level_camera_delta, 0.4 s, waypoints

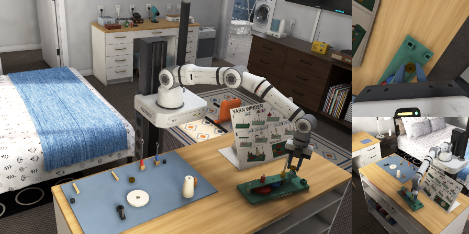R 596 851 1198, 0 100 0, 90 0 -44, 27. Base. Camera 1811, 4 47 88, 100 -8 0

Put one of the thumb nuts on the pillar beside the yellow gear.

R499510494500500500473 B499500499
